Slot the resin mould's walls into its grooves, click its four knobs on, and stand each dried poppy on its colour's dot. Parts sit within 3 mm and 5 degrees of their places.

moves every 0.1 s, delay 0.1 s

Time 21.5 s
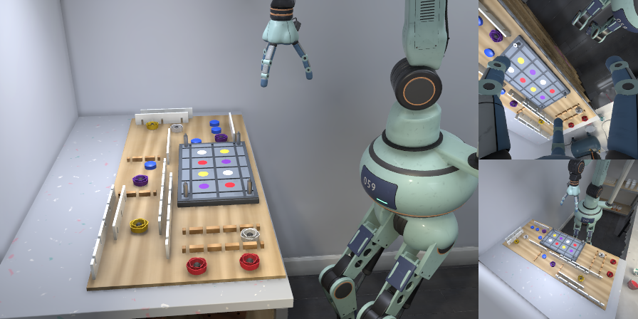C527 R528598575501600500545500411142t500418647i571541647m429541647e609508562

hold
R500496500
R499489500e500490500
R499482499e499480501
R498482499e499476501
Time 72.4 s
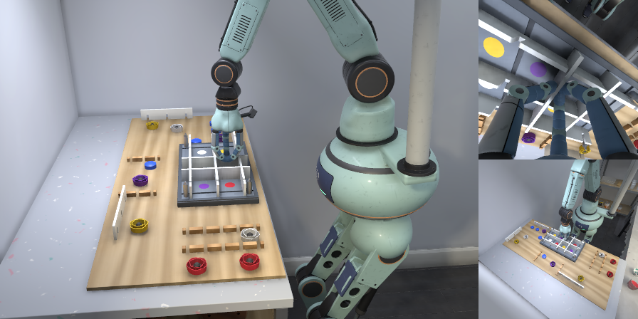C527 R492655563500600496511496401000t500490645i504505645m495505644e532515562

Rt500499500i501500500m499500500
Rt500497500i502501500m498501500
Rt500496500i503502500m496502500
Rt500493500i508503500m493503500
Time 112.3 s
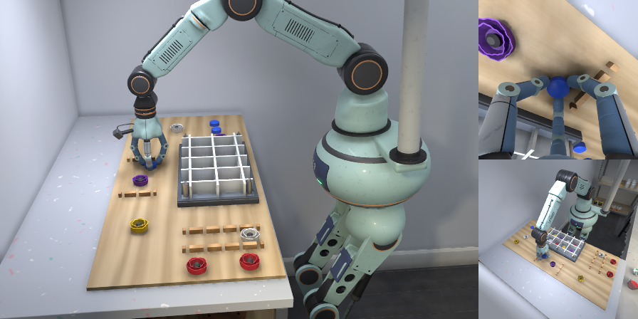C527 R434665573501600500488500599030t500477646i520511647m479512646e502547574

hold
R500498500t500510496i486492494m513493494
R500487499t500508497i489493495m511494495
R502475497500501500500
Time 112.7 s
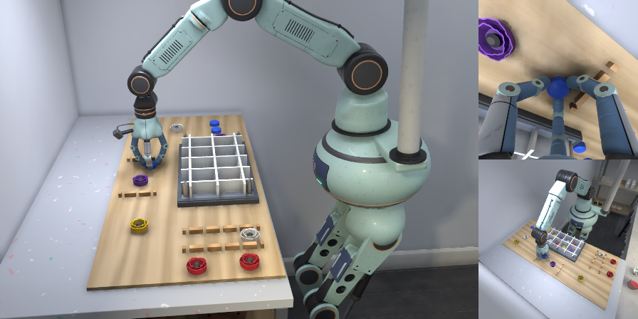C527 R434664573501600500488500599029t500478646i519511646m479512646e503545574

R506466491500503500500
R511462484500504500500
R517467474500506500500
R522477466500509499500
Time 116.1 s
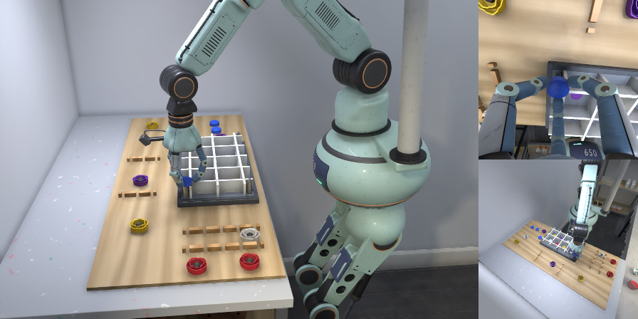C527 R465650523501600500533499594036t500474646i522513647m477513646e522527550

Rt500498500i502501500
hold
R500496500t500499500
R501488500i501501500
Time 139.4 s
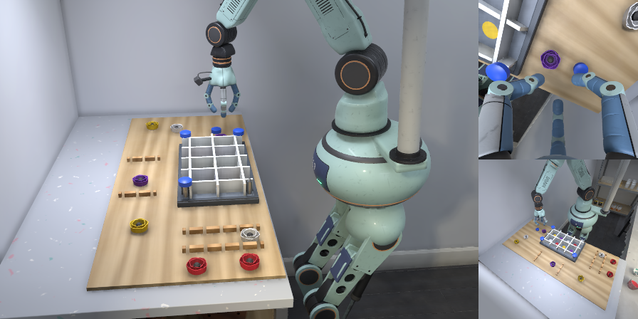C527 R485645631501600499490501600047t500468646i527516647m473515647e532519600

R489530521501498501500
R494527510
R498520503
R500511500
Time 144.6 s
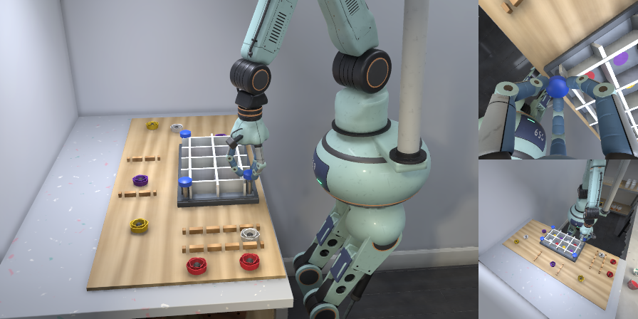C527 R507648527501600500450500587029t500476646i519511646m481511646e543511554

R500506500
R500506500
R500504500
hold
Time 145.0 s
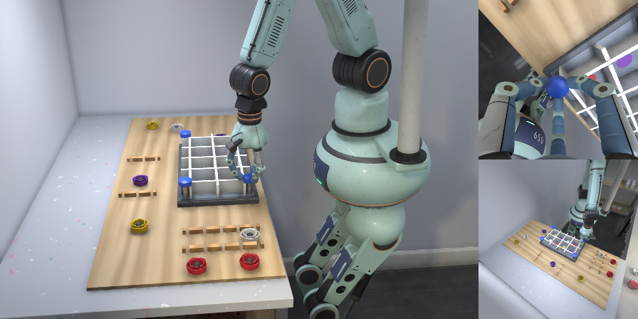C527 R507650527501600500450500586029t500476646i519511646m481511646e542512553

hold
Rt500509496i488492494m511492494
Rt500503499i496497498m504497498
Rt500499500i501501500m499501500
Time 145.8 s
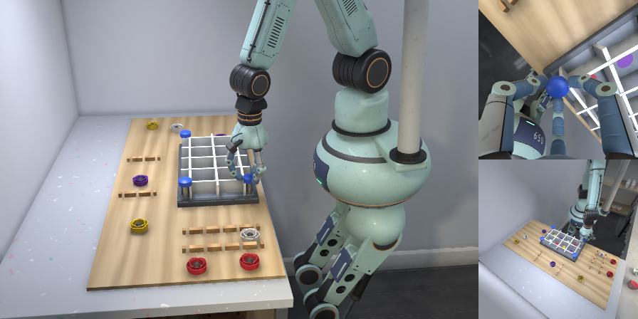C527 R507650527501600500450500586037t500471646i522513647m477513646e542512553

hold
R500498500
R500491500
R501485499
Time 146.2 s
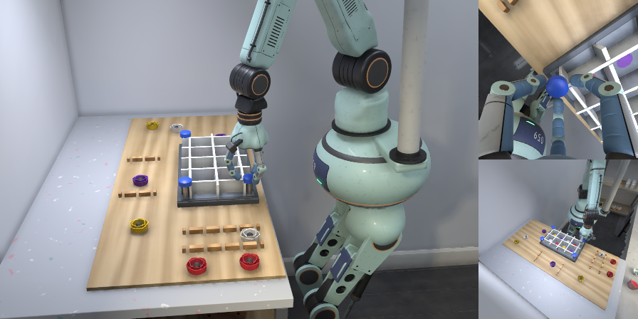C527 R507649527501600500450500586041t500471646i525514647m475514646e543511554

R501488499
hold
hold
Rt500505500i495497500m505497500
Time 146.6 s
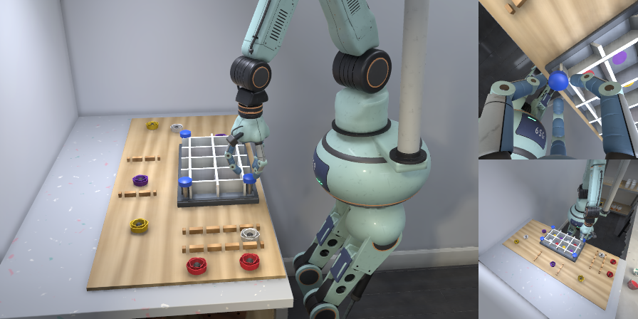C527 R507646527501600500450500586041t500472646i525514647m475514646e545510555

Rt500511500i490494500m510494500
Rt500511500i490494500m510494500
Rt500501500i497498499m503498499
Rt500505498i492495496m508495496
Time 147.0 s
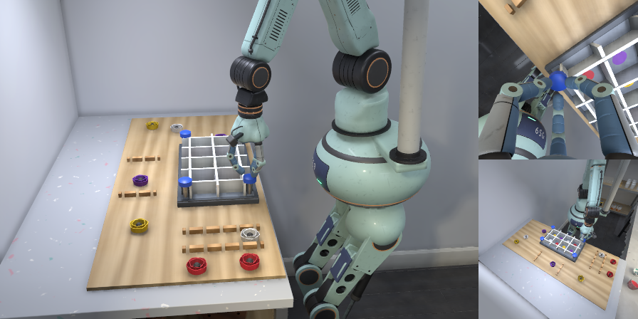C527 R507646527501600500450500586021t500481646i516509647m484509646e545510555

Rt500501500i497499499m502499499
Rt500507498i492496497m507496497
Rt500509497i489494495m511494495
Rt500510495i487493493m513493493
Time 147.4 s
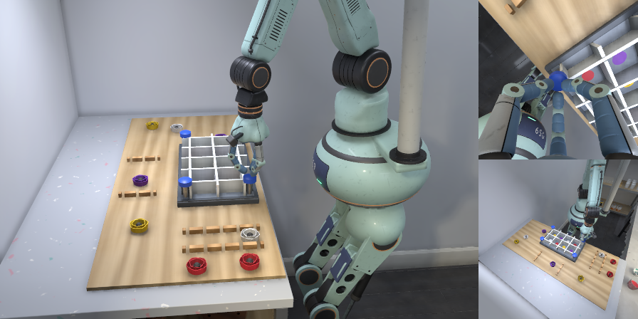C527 R507646527501600500450500586005t500487644i508505643m491505643e545510555

Rt500497502i503502503m496502503
Rt500500501i499500501m500500501
Rt500495503i505503504m495503504
Ri506503503m495503503
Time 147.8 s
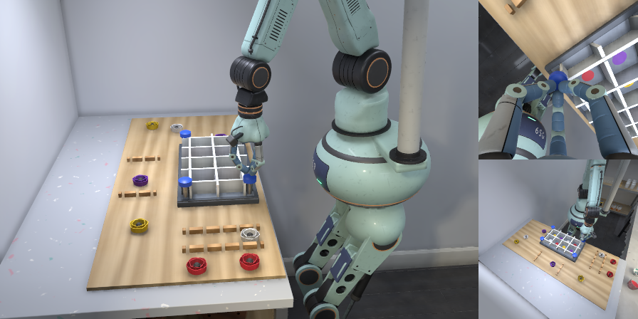C527 R507646527501600500450500586006t500487645i509505645m490505645e545510555

Rt500496502
hold
R500501500
R500507500
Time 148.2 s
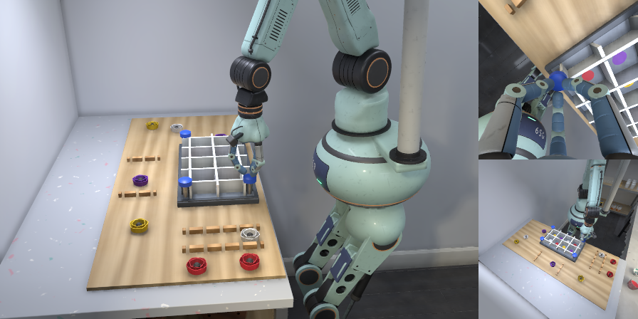C527 R507646527501600500450500586015t500484647i513507647m487507646e545510555

R500513500
R500515500
R501518500
R501518500i500501501m501501501
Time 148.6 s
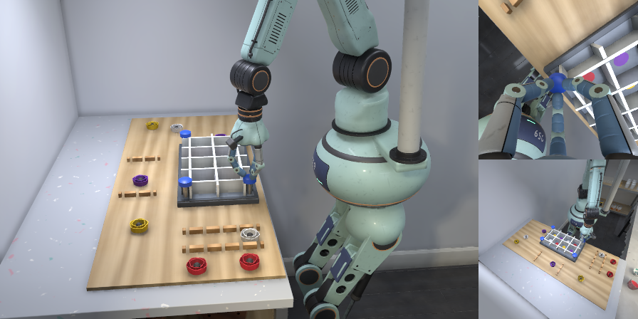C527 R507648527500600500450500587016t500483646i514507645m486507645e543511554

R501518500t500506498i494498499m506498499
Ri494498498
hold
R501516500
R501506500t500503499i496498500m504499500
R499495500t500496500i503502501m497502501
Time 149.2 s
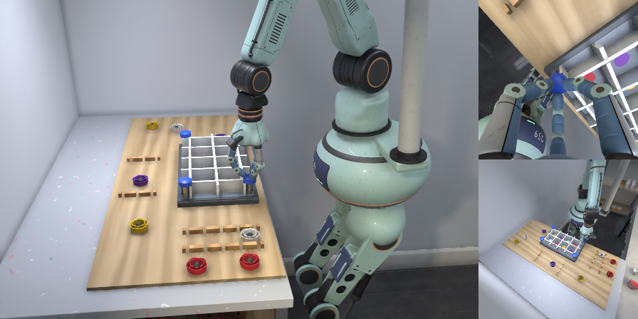C527 R507648527501600500450500587015t500485646i514508645m486508645e543511554

R489489503t500488501i509506502m490506502
R478486507
R464490511500499500500i508505501
R455495512t500497500
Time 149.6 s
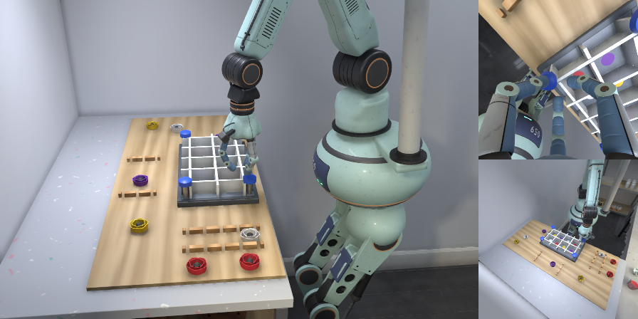C527 R498643530501600500449500586036t500474647i522513647m477513647e542511557

R451498513
R451499514
R451500515500499501500
R451501514
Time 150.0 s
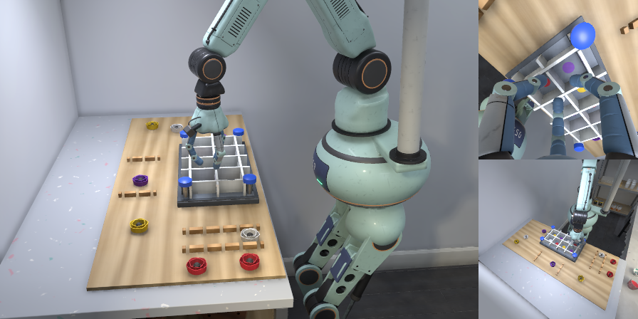C527 R477643535502600500448501586039t500472647i524514647m477513647e532517558

R451501514
R451500514
R451500514
R452502514500499501500
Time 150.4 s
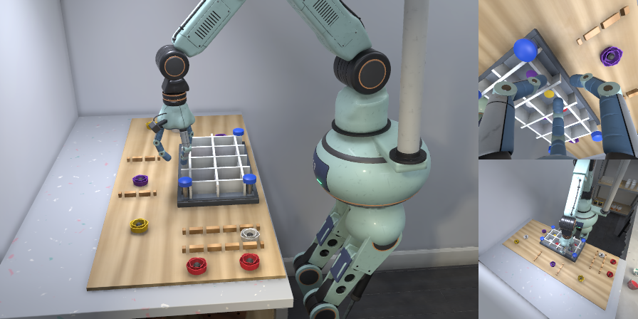C527 R455643541502600500448501586039t500472647i524514647m476513647e520526560

R452507514
R455513513
R462522510
R472529508
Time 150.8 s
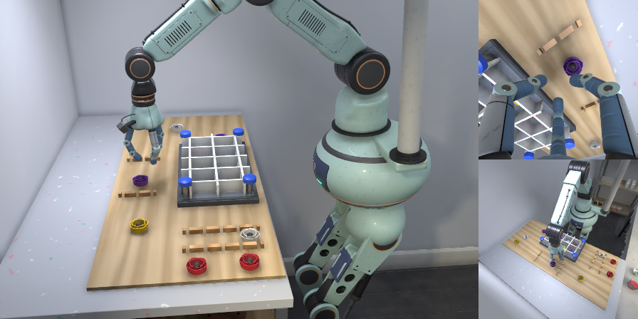C527 R434650547502600500448501585039t500472647i524514647m476513647e508539561

R484529504
R495522501
R500512500
R501504500
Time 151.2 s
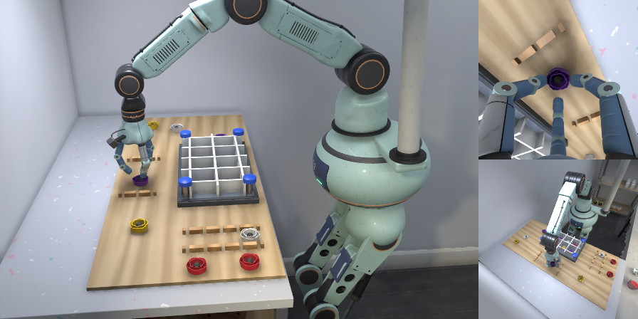C527 R432658548501600500447501585039t500472647i524514647m476513647e503547561

hold
R500500500
R500501500
R500507500500499500500
R500512500t500506500i495497500m505497500
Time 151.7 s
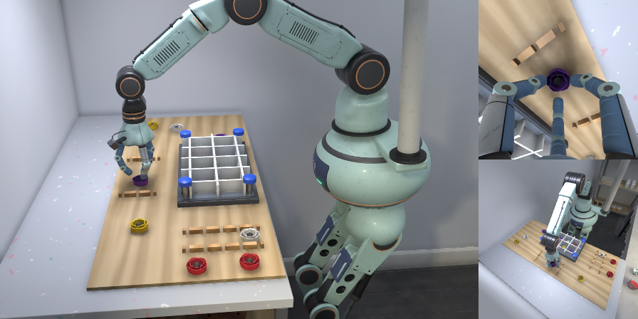C527 R432659548501600500447500585039t500472647i524514647m476513647e502548561

R500509500
Rt500506500i495497500m505497500
Rt500505500i495497500m505497500
Rt500503498i496498498m505498498
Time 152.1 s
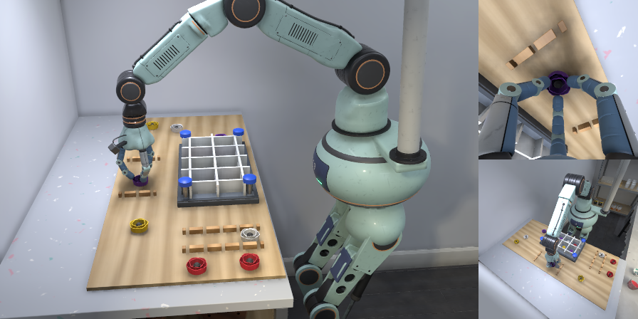C527 R432661548501600500447500585027t500479647i520511647m481511647e502549561

Rt500504498i494497497m506497497
R500502499
hold
hold
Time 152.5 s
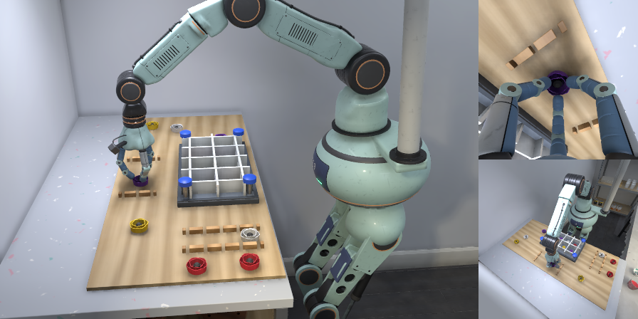C527 R432661548501600500447500585027t500479646i519511647m481511647e502549561

hold
R500501500
R500500500
hold
R500496500
R502484500501499501500
R507472498
R520466494501496502500
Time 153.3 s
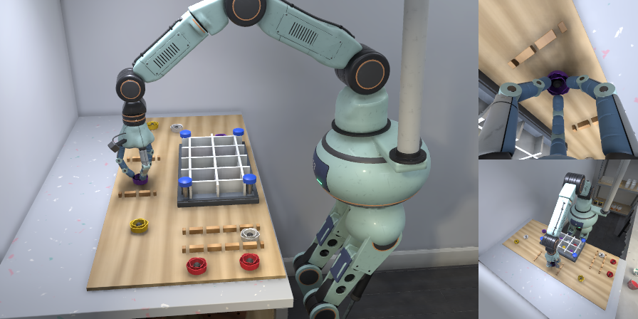C527 R432657548500600501446499584027t500479646i519511647m481511647e505544561

R534468491503493502500
R544477487504492503500
R549488486504491504500
R551495485504490504500
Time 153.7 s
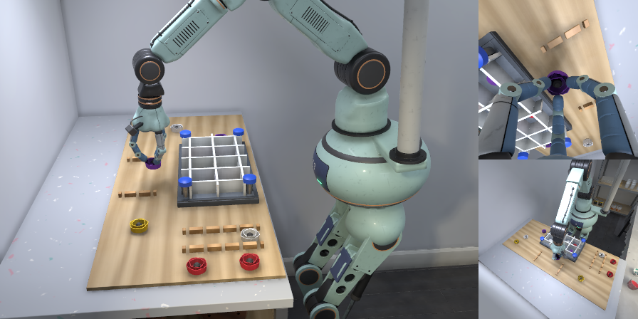C527 R450645543494600505437492577027t500479646i519511647m481511647e519527559

R552498485505490503500
R550501486505490502500
R546503486505491502500
R534505490503494502500
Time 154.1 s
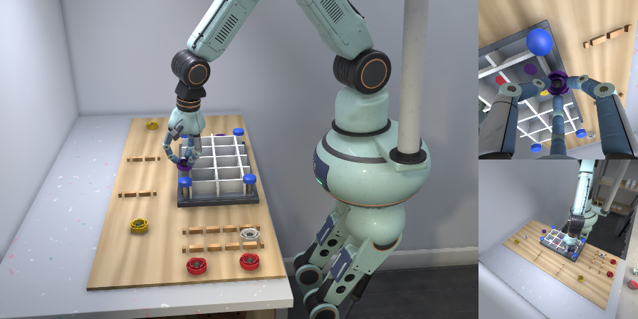C527 R470644538488599510427484567027t500479646i519511647m481511647e532517555

R520507494502496501500
R509505497
R503502499
hold
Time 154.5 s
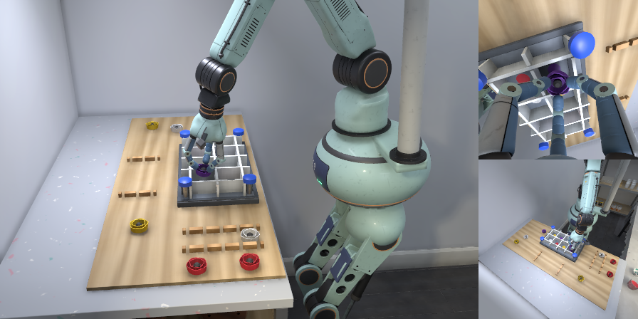C527 R478646535486598513424481562027t500479646i519511647m481511647e534516554

hold
R499509501
R499516501
R499517500
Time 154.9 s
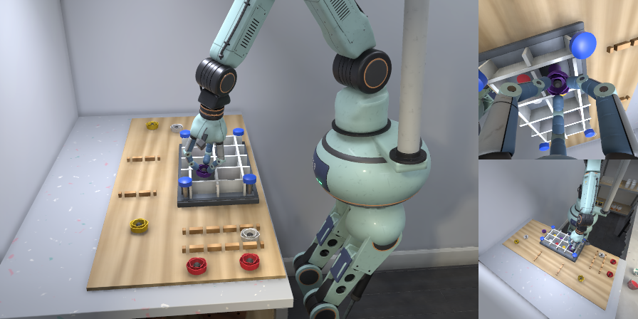C527 R478649536486598513424481563027t500479646i519511647m481511647e532518553

R499513500
R500509500
R500505500
hold
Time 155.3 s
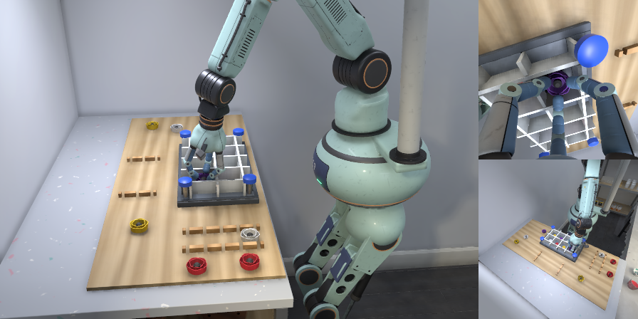C527 R477654535486598513424481563027t500479646i519511647m481511647e529520552

R500501500
hold
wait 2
Rt500502499i497498498m503498498
Rt500499500i500500499m500500499
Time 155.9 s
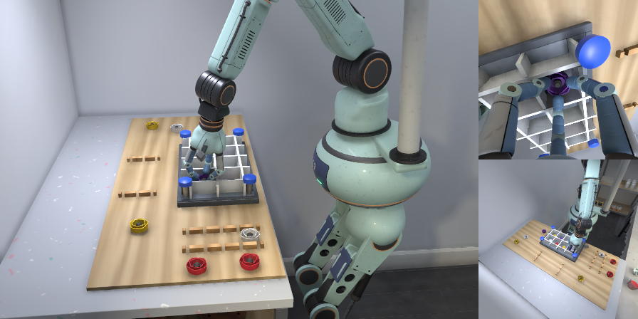C527 R477654535486598513424481563027t500479646i519511646m481511646e529520552

Rt500496500i502501500m498501500
Rm497502501
Ri502501501
hold
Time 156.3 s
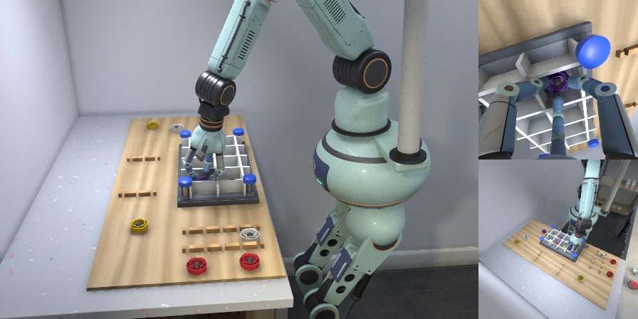C527 R477654535486598513424481563032t500476646i521512646m479512647e529520552

Rm499501500
hold
Rm499501500
hold
R500498501t500496501i503502500m496502500
R500489503t500495501m496503500
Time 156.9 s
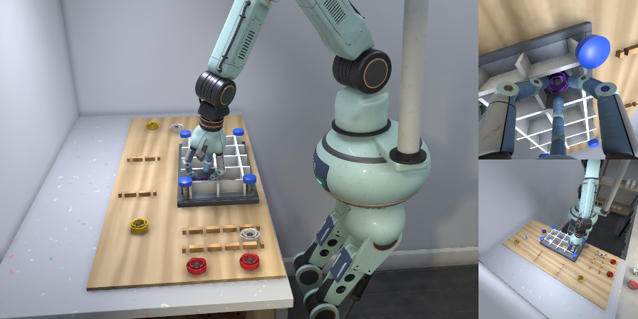C527 R477654535486598513424481563033t500475646i521512647m479512646e529520552

R501480508t500497500i502501500m496503500
R503482525499501499500m499501501
R504490542498501498500t500501500m500499500
R504496550497501497500t500501500m501499500
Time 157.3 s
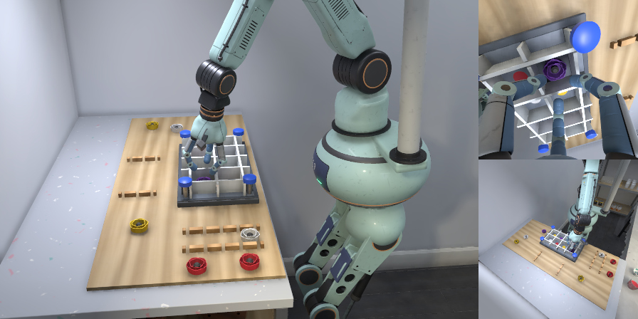C527 R478648543487598512425483563040t500472647i524514647m475515647e534515559

R504498550498501497500
R505499550498501497500
R505500550
R504500550499501498500
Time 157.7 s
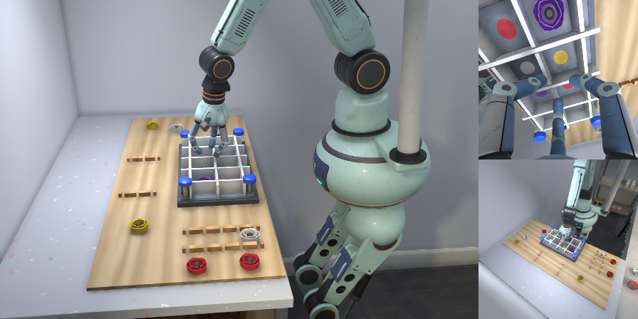C527 R480647565491599507425489565039t500472647i524514647m476514647e535513569

R504500550498501497500
R505500550498501497500
R505500551499501497500
R505500550499501498500
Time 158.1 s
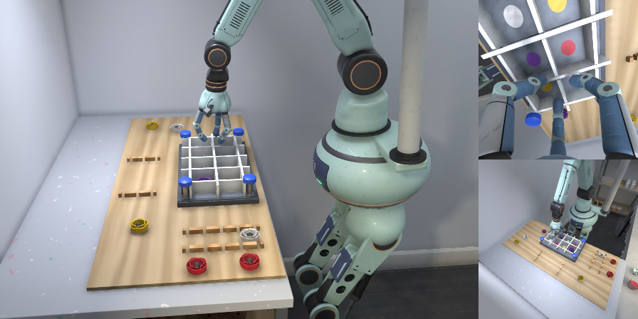C527 R483647589496600504426494567039t500472647i524514647m476514647e535513579

R504501550499501498500
R505502550499501497500
R505505548499501497500
R504513542499501498500
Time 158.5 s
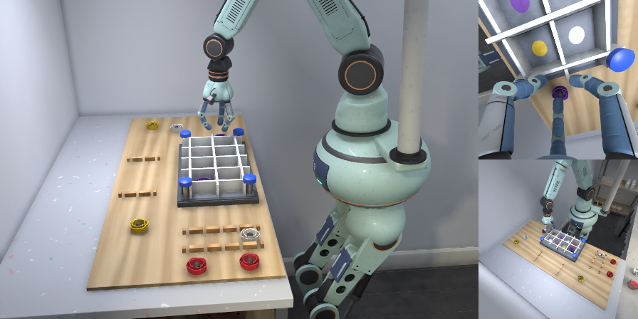C527 R485648608499600501427499568039t500472647i524514647m476514647e533515590

R502521533
R501523519500500499500
R500519505
R500511499
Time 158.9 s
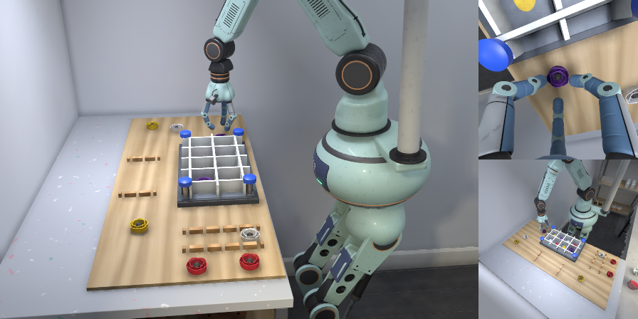C527 R486656620501600499427501568039t500472647i524514647m476514647e527521597

hold
hold
hold
R500507500
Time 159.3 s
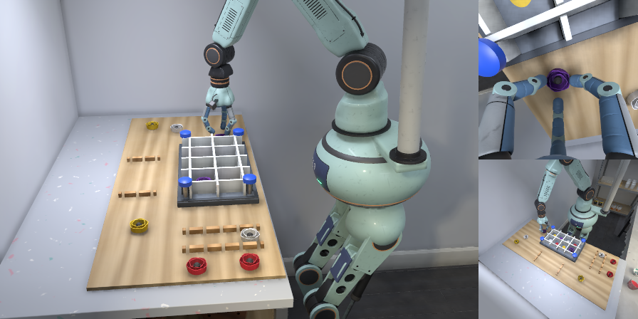C527 R486658620501600500427501568039t500472647i524514647m476514647e527522597

R500513500t500505500i495497500m504497500
R500510500
Rt500505500i495497500m504498500
Rt500502499i498499499m502499499
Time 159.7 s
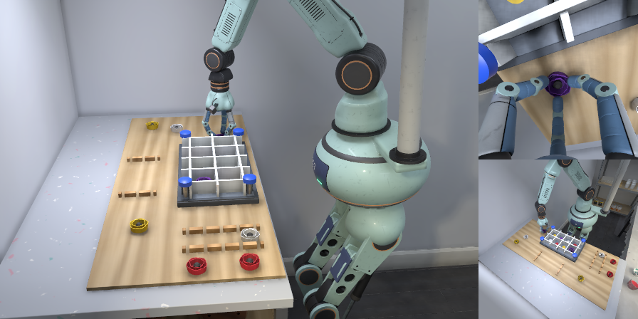C527 R486661620501600500427501568032t500476647i521512647m478512647e525524598

Rt500506498i493496497m506497498
Rm506497498
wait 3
R500500500
R500499500
R500496499
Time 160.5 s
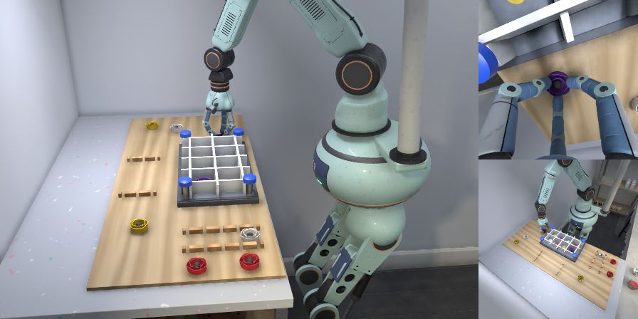C527 R486661620501600500427501568027t500479646i519511646m480511646e525524598

R501484497
R501472493501500501500t500502499i496498498
R503466479502499502500
R505467465502499503500
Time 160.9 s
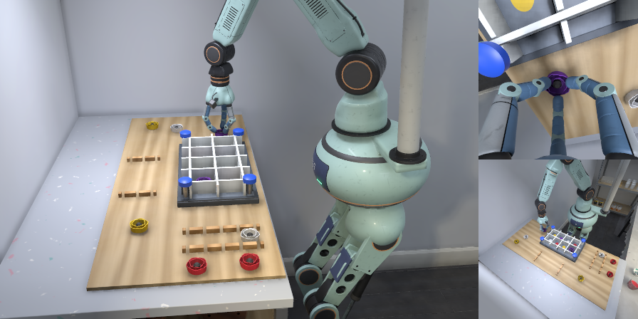C527 R486653617499600501427499568027t500479646i518511646m480511646e532516592

R507478454503499503500i496498499
R507488449504498504500
R507495446503498504500
R507499446503498504500
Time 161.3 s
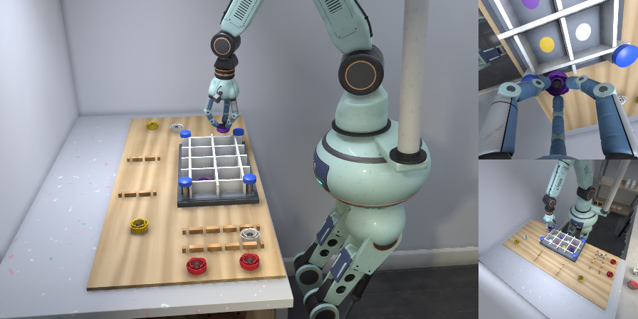C527 R488644597494600507425491566027t500479646i518510646m480511646e542509580

R507502448503498504500
R506503451503498504500t500503499
R505505463502499503500
R504507477501500502500
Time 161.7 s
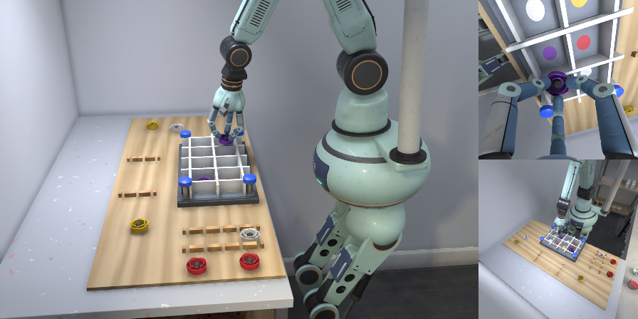C527 R491645576487598512424483563027t500479646i518510646m480511646e544508571

R501506490
R500503497
hold
hold
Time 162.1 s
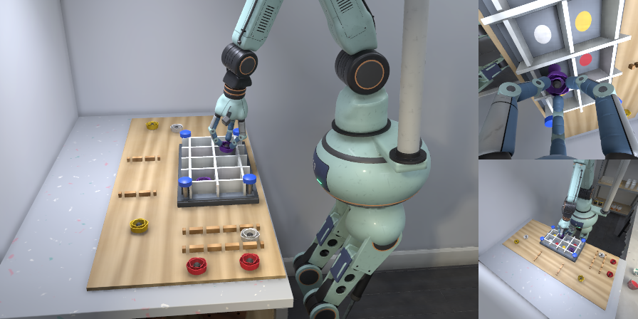C527 R492646572486598513424481563027t500479646i518510646m480511646e543509570

R499508501
R498517501
R498517501
R499513500
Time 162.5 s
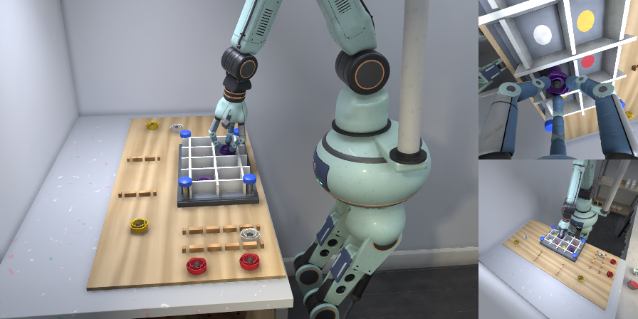C527 R491651572486598512424482563027t500479646i518510646m480511646e538511569

R500509500
R501505500
hold
R500501500
